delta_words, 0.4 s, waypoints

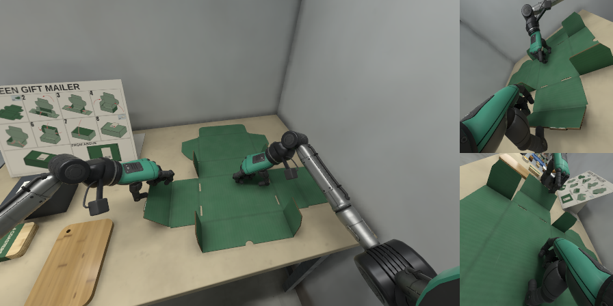R 80 504 390, 0 100 1, -100 0 10, 32, tips 16 14 108, 16 78 109, 6 44 74, -10 40 66, -22 39 60. L -208 445 320, 5 99 15, -80 13 -59, 32, tips 15 -15 107, 16 -79 109, 6 -44 75, -10 -40 66, -21 -39 60. Base. Head -10 38. Camera 505, 1 67 74, 100 -1 0

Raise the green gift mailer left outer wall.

R right 1 down 18 tipnear 1 open 4t498501503i498508504m500500500r500500500l500500500 L right 38 up 17 away 1 tipnear 2 cw 11 tipright 6 close 4t506497499i499498501m500500500l500500500 B500500499 E500500
